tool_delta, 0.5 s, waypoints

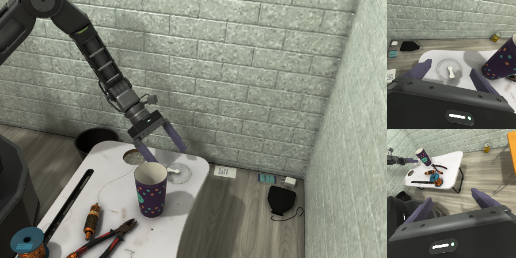R -591 608 358, 73 63 27, 21 16 -96, 110. L -39 761 867, 63 64 -44, -57 0 -82, 110. Camera 1073, 2 60 80, 100 -4 0

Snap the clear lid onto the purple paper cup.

R500500500500500500500 L491500530
